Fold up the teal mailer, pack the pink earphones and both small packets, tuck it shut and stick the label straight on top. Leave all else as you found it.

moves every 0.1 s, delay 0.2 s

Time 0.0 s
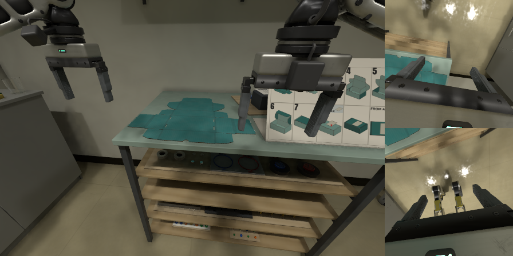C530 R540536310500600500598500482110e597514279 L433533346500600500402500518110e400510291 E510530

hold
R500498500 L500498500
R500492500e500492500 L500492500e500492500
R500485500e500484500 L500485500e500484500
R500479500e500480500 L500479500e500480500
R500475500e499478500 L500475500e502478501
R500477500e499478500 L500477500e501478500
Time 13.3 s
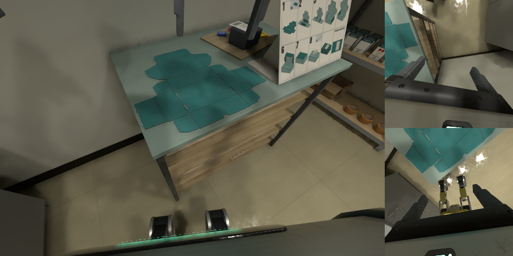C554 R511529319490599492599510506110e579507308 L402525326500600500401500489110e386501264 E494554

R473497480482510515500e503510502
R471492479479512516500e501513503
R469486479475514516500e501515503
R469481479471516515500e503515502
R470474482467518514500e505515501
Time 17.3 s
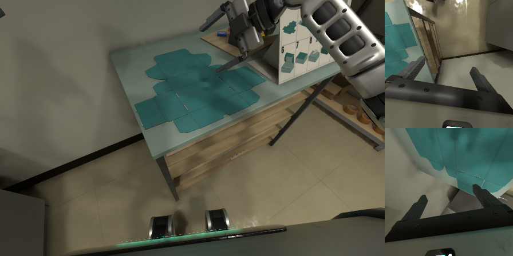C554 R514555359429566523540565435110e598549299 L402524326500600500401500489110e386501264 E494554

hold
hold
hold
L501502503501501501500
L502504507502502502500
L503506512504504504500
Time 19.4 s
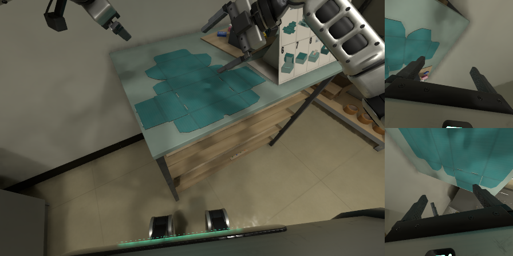C554 R515555358428567520538562431110e598549298 L450539375498560580441435548110e397519284 E494554

L524490513524517495500
L522493507522517493500
L519497501518517490500e492523491
L514499497513516485500e493523490
L511491493512517484500e494523490
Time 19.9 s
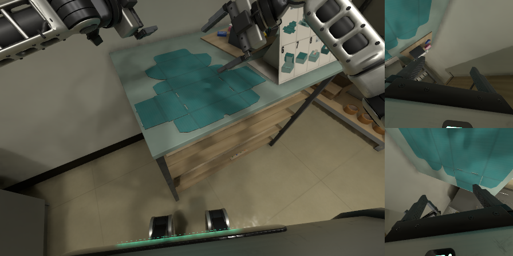C554 R515554358428567520538562431110e598549298 L467535382532519593450420534110e396533284 E494554

L514474487516520488500e496518492
L519462479521522494500e499515495
L520461471523522499500
L518471465521522503500
L515482463519521507500e501514496
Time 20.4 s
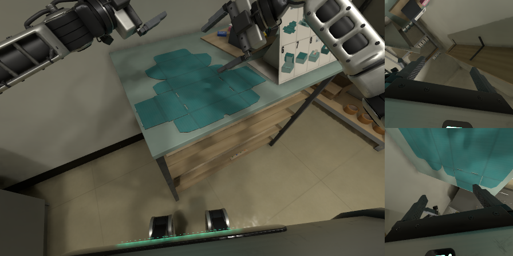C554 R515554358428567520538562431110e598549299 L476523374565483574447421529110e394543279 E494554

L511493464517520510500e502516496
L508506467513519512500e501512496
L504514469510517514500e500509496
L500521472508514517500e501511496
L496528477506512518500e501511496
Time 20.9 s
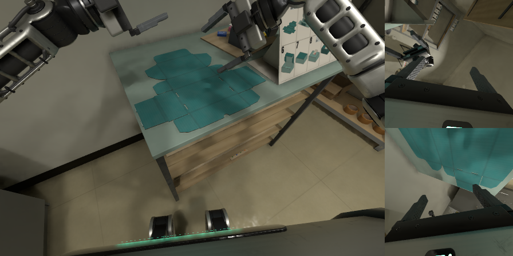C554 R515554358428567520538562431110e598549298 L482518355590479538471406518110e394550277 E494554

L492532481503511519500e501509496
L488534485501509519500e501508496
L485534488500506519500e501507497
L483534491498504518500e500507496
L481533492497503517500e500506497
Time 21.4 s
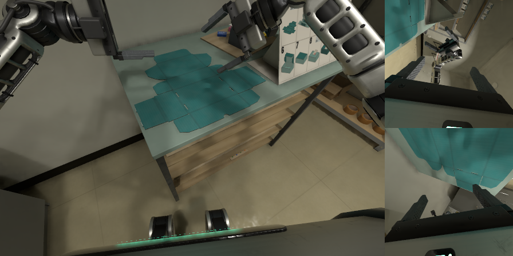C554 R515554358428567520538562431110e598549299 L478535344598511518509401514110e394555274 E494554

L480530494496502516500e500505497
L480527495496501515500e501504498
L481524496496500513500e501504498
L483520496496500511500e500504497
L485516497496500509500e500503498
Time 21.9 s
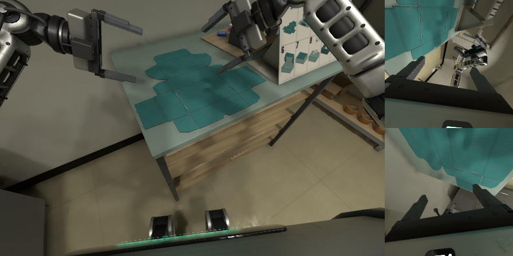C554 R515554358428567520538562431110e598549298 L467552340590541513539410519110e394558272 E494554

L488513498497499508500e500502499
L491509498498499506500e500502499
L495505498499500503500
L498503499
L499501500500500501500
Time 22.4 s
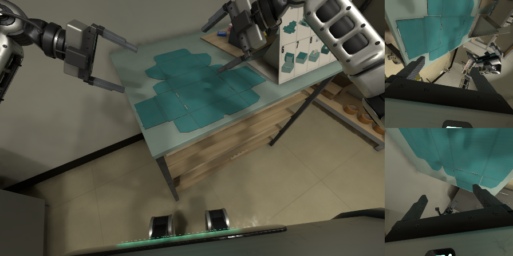C554 R515554358428567520538562431110e598549299 L460559339583555511551418524110e394560271 E494554

hold
L500499500500500500500
R500500500500500500492
R499506501 L500503505
R499516502500501500479 L499509512
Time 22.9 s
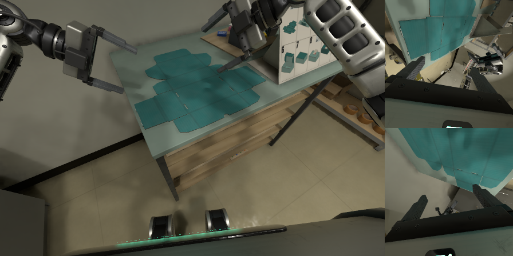C554 R515554358428567520538562431110e598549299 L460559338582556511552418525110e394560271 E494554

R498529503 L498515520
R498538504500500500482 L498519527
R498545505 L498518528
R498549506500500500490 L498514523
R498545505 L498509513
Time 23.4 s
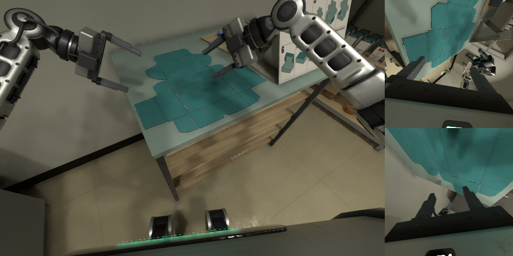C554 R514568359429567521538562431066e598554297 L459566348583555510552418525110e398560275 E494554

R498537504 L499504505
R499529502
R499523500
R499514495500501500500
R499506489
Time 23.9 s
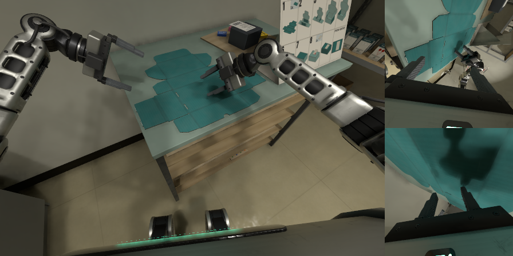C554 R513589361428567520538562431056e596563293 L458569353583555511552418525110e402560279 E494554

R497506481499502499500 L500500500499500500500
R497505474 L500500500
R498506470498502500500
R498506470498502500500
R498506473498502499500e513498488
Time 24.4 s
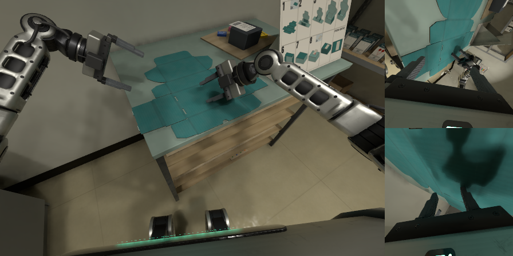C554 R512590354429566524535563431055e599565289 L458569353583555510552418525110e402560279 E494554

R498506479
R499500485
R499490491498500500496
R507484488501499502500
R520484480505498504493
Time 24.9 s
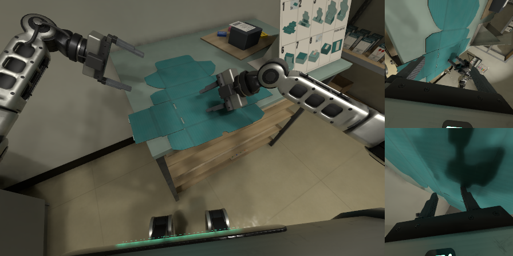C554 R512590343430567525534562429056e605564284 L458570353583555510552418525110e402560279 E494554

R530489470507497506500
R534492465509497507495
R532496466508497507500
R528499469507497507500
R525500473507497506500
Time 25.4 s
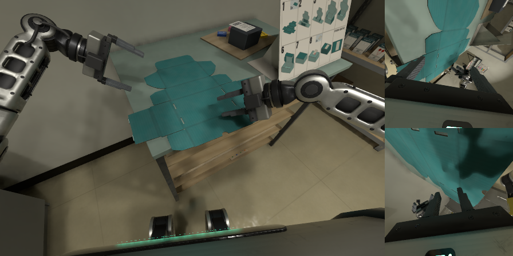C554 R525583329423557529530572438040e620556268 L458569353583555510552418525110e402560279 E494554

R518500482505498504500
R509501491
R505502495501499501500
R505501494501499501500
R505501494501499501500
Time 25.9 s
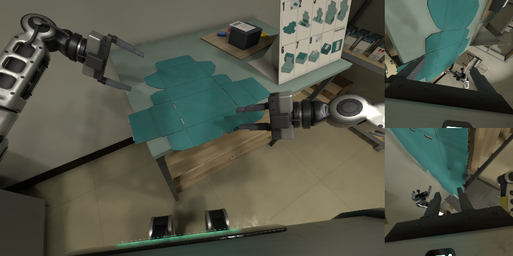C554 R535584319418548531526580445040e630536254 L458569353583555510552418525110e402560279 E494554

R505502495501499501500
R505502495502499501500
R505502494502499501500
R506502494
R506501496501500501500
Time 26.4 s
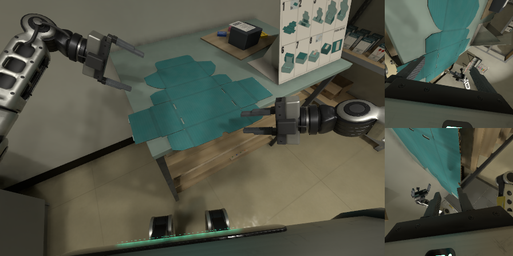C554 R538584316417546531525582448040e630530252 L458569353583555510552418525110e402560279 E494554

R506501496502500501500e501495495
R506502495502499501500e502500493
R505501495e502501492
R505502495501500501500e501501492
R505501495501500501500e502502491
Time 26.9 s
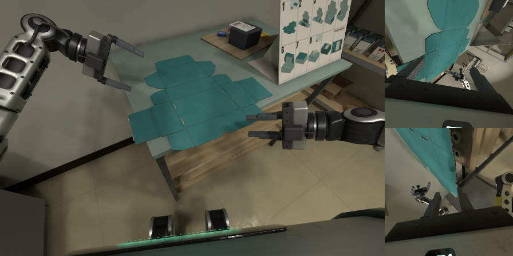C554 R541585313415543532524583451040e631526250 L458569353583555510552418525110e402560279 E494554

R504501495501499501500e501505491 Le501501500
R504502495501499501500e501505491 Le502501500
R505501496e501504492
R504502496501500501500e500504492 Le501502500
R503501496
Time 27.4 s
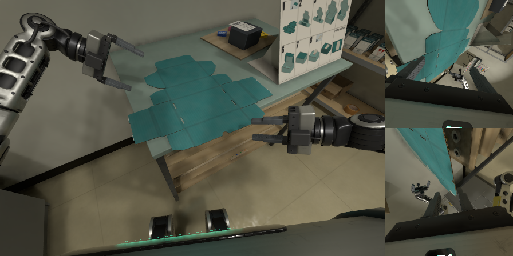C554 R544585311415541532523585453040e631527245 L458569353583556510552418525110e402560279 E494554

hold
R501501499500499501500
hold
R500500500500500500500
hold
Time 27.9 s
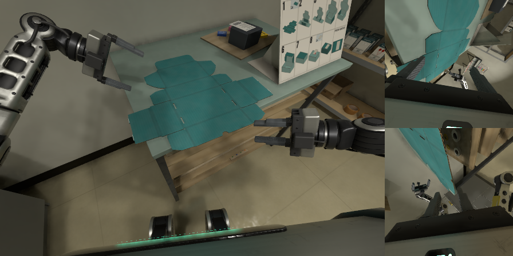C554 R545586309414539532522586453040e631528243 L458569353583555510552418525110e402560280 E494554

hold
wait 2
Re500505496 Le501500500
hold
Re500507495 Le500500499
hold
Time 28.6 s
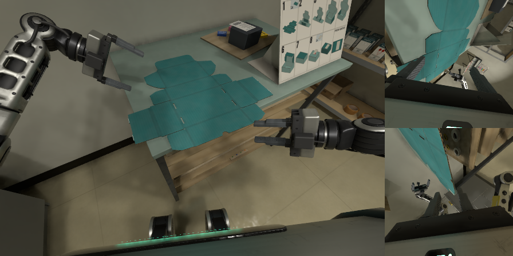C554 R545586309414540532522586453040e631529242 L458569353583555510552418525110e403560280 E494554

Re499507494
hold
Re499509494
Re499511493
Re499510493
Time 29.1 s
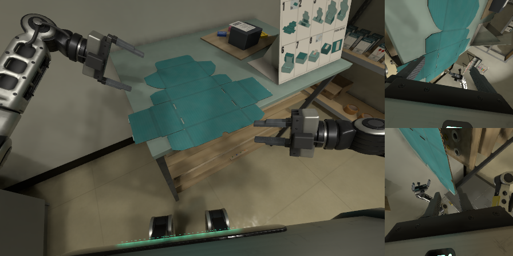C554 R545586309414539532522586453040e631532240 L458569353583555510552418525110e403561280 E494554

Re499510493
hold
hold
hold
hold
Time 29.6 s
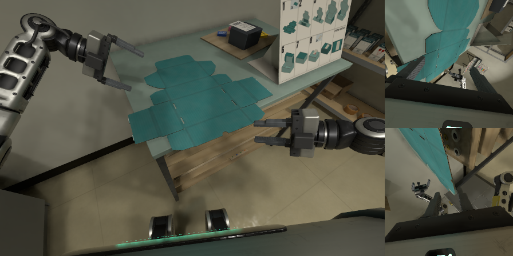C554 R545586309414539532522586453040e631537237 L458569353583555510552418525110e403560280 E494554

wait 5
R493506503502500501500e501492516
R488512505503501502500
R493511504502501500500
hold
R500500500
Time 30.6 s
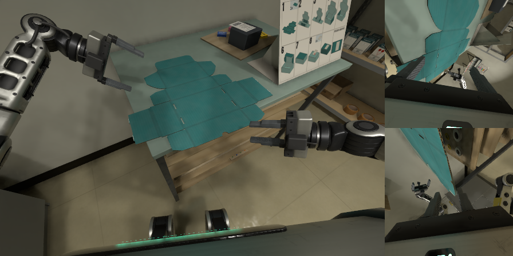C554 R542589310413537533520587455040e631534243 L458570353583555510552418525110e403561279 E494554

hold
hold
R499490500
R498481503
R491481517
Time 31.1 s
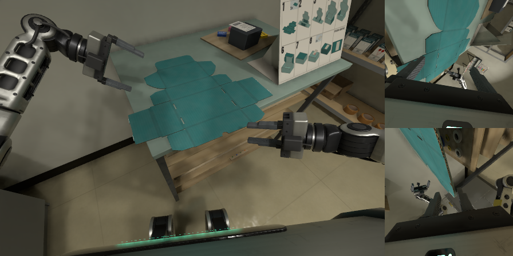C554 R542589311414538534521587456040e631534245 L458570353583555510552418525110e403561279 E494554

R484486531
R485491530e494490539
R489495521e495500524 Le498498500
R491496518e496503516
R490497519e494504519
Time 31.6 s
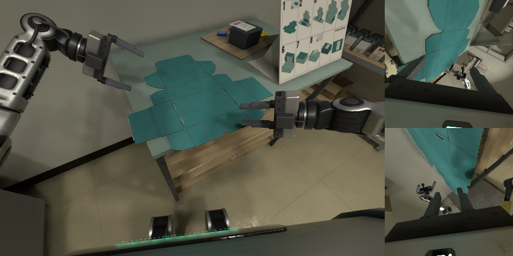C555 R536581322414538534521587456040e630529256 L458569353583555510552418525110e403560279 E494554

R490497519e494504518
R491495518e493504517
R492496517
R494497512
R496498506
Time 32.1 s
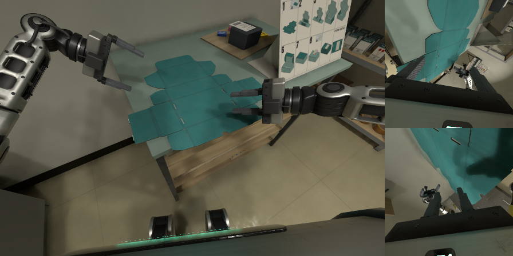C554 R531579332414538534521587456040e627532266 L458569353583556510552418525110e402560279 E494554

hold
hold
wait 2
R500500500e500509496
Re501512495
hold
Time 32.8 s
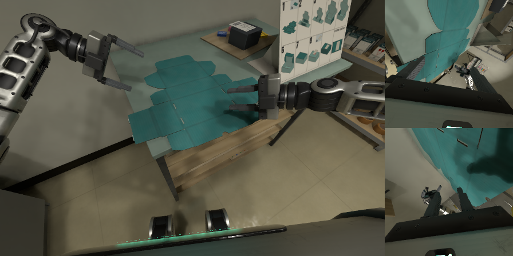C554 R529579334414538534521587456040e625532269 L458569353583555510552418525110e402560279 E494554

Re500508497
Re500511496
Re500512495
hold
Re500510496
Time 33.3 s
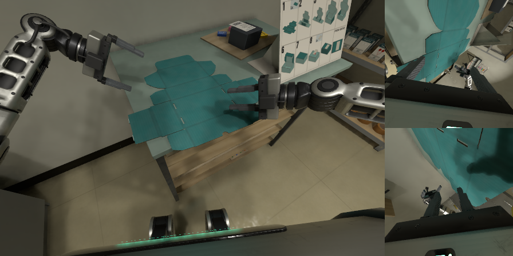C554 R530579334414538534521587456040e626537267 L458569353583555510552418525110e402560279 E494554

Re499515495
hold
Re499511496
Re497517495
Re497517494
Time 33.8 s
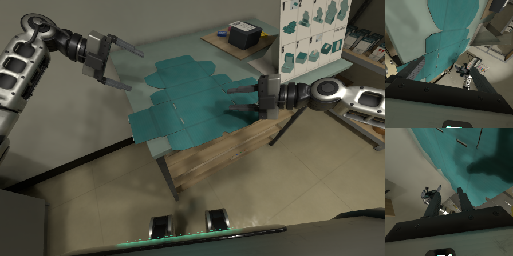C554 R529579334414538534521587456040e626543264 L458569353583555510552418525110e402560279 E494554

Re497516494
Re496518494
Re495520494
Re493523493
Re490526492
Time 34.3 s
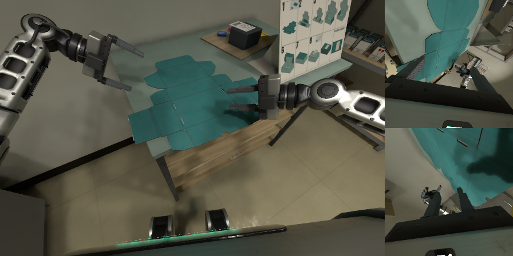C554 R529579334414538534521587456040e624552261 L458569353583555510552418525110e402560279 E494554

Re487529492
Re484531492
Re481533493
Re477534493
Re473534494
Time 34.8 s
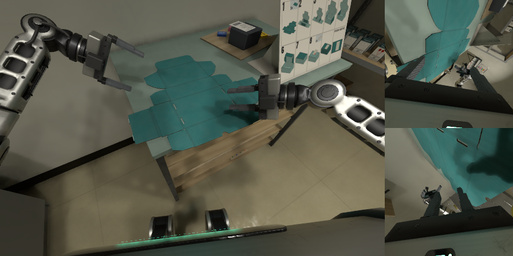C554 R530579334414538534521587456040e618567257 L458570353583555510552418525110e402560279 E494554

Re470532495
Re478522498
hold
hold
hold
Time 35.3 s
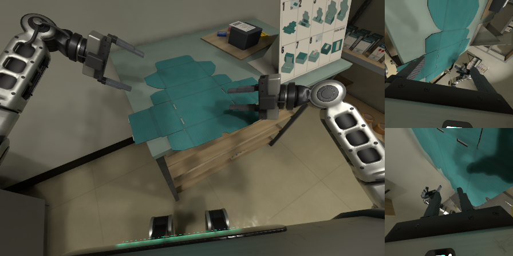C554 R530579334414538534521587456040e605584254 L458569353583555510552418525110e402560279 E494554

hold
R504501493
R509503484
R514505474499500500500
R518506467
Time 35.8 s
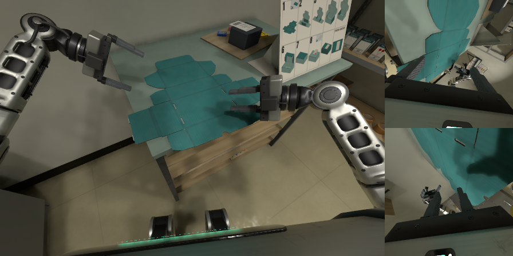C554 R531579332414538534521587456040e605584252 L458569353583555510552418525110e402560279 E494554

R520507463499500500500
R520507463499500499500
R517506468499500499500
R512507476499500500500
R502512489501500501500
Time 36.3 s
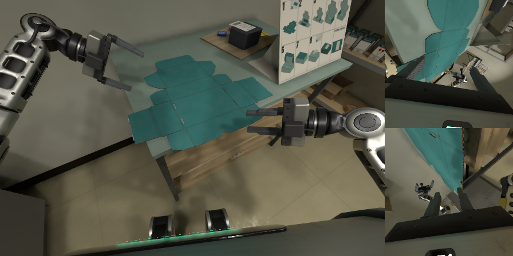C554 R541582313414539534521586454040e609580231 L458569353583555510552418525110e402560279 E494554

R492517502503500502500
R484524510505500503500
R480527514507500503500
R479520516
R480510517e488513519
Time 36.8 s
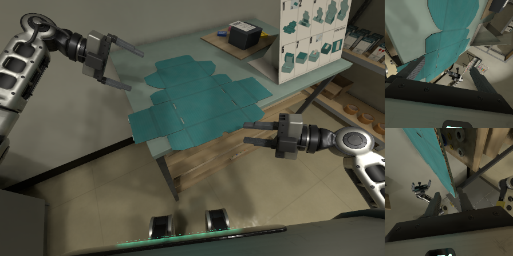C554 R538592312413534536518589459040e604583222 L458569353583556510552418525110e402560279 E494554

R482504517500500500500
R485500515
R491491509
R497482503500500500495
R499472501
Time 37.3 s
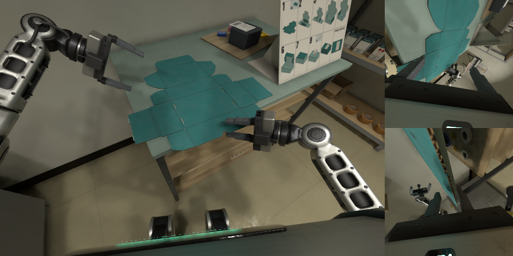C554 R528595321413532537517591461040e597590232 L458569353583556510552418525110e402560279 E494554

R499465502500500500492
R498459503
R498456504500500500491
R498456504
R498459504500500500496
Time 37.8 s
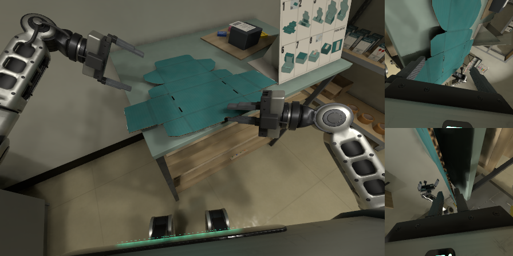C554 R527577322413532537517591461018e602588239 L458569353583555510552418525110e402560279 E494554

R498468504
R498477503
R499487502
R500494501
R500498500
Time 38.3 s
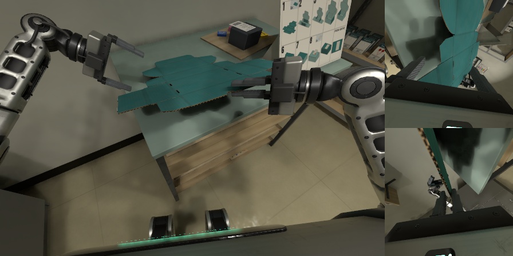C554 R526559324413533537518590461014e606582253 L458569353583555510552418525110e402560279 E494554

hold
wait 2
R499500498 L498500497 B502500498
R498500494500499500500 L498500493500499500500 B506500495
R498500492 L498500491 B509500493
R499500491 L498500489 B511500491
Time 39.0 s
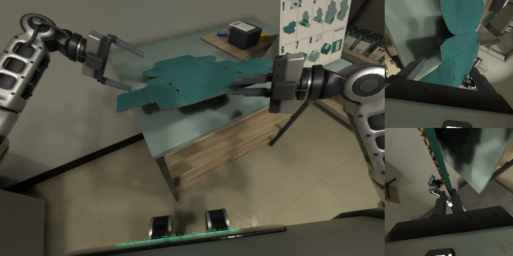C554 R526559324413533537518591461014e606582254 L458569353583556510552418525110e402560279 E494554

R498500491500499500500 L497500488500499500500 B511500491
R497500493 L497500490 B509500493
R497500496500499500500 L496500494 B505500496
R497500498 L495500496500499499500
R497500500501499501500 L495500497
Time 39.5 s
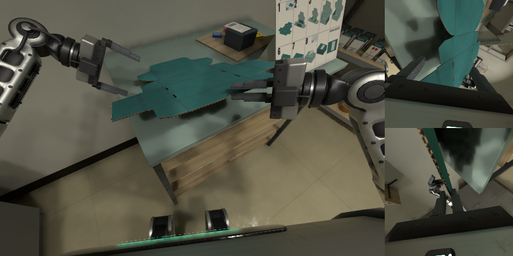C554 R525559319412533535518590462014e607582251 L457569347582556512551418526110e397562273 E494554

R497500500 L497500499500499500500
R498500500500499500500 L499500500
L499500500
hold
hold
